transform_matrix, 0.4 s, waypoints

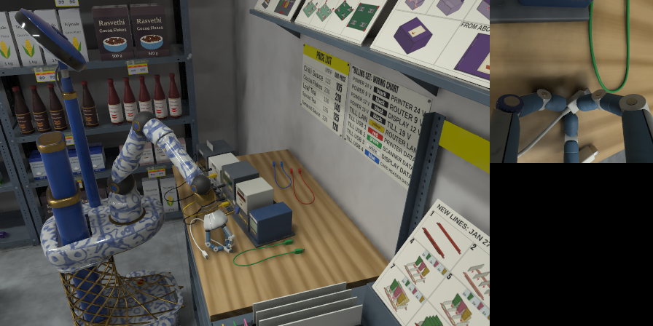R 339 -485 856, 18 -43 -88, -64 -74 23, 16, tips 0 -16 133, 14 8 133, -14 8 133. Base. Camera -64 -1529 1790, 37 80 -46, 90 -43 -2
matrix: 0.750 -0.637 0.177 0.339 -0.522 -0.735 -0.433 -0.485 0.406 0.233 -0.884 0.856; gripper: 0.016; thumb: 0.000 -0.016 0.133; index: 0.014 0.008 0.133; middle: -0.014 0.008 0.133
base: 0.000 0.000 0.000

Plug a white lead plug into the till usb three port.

matrix: 0.713 -0.659 0.242 0.338 -0.430 -0.683 -0.591 -0.483 0.554 0.317 -0.770 0.856; gripper: 0.001; thumb: 0.000 -0.008 0.133; index: 0.006 0.003 0.133; middle: -0.007 0.004 0.133
